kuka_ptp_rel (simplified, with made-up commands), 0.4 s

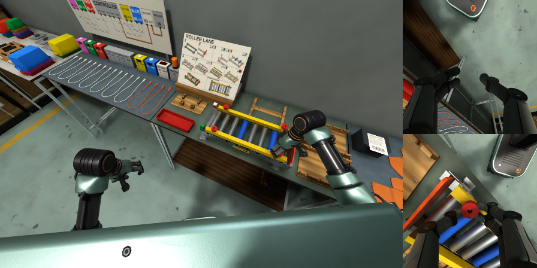R joints -1 40 108 41 -103 -96, 408 -399 101, 0 0 -100, -31 95 0, 21, tips 0 -21 145, 12 20 146, -12 16 146. L joints -14 14 137 13 -110 -54, 349 264 130, 19 0 -98, -42 91 -8, 35, tips 0 27 145, 12 -26 146, -12 -25 147. Torso joints 890. Base. Camera 122 -6 731, 56 -5 -83, -8 -100 0

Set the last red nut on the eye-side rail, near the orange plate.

R: PTP_REL {A1 0.59, A2 0.52, A3 0.77, A4 0.89, A5 -1.08, A6 -0.06}
R: GRIP(31.9)
R: SET_thumb({thumb_x 0.0, thumb_y -9.5, thumb_z 1.4})
R: SET_index({index_x 0.0, index_y 9.3, index_z 1.3})
R: SET_middle({middle_x 0.0, middle_y 9.6, middle_z 0.9})
L: PTP_REL {A1 7.36, A2 -5.56, A3 -6.11, A4 -4.39, A5 -2.87, A6 26.51}
L: GRIP(34.6)
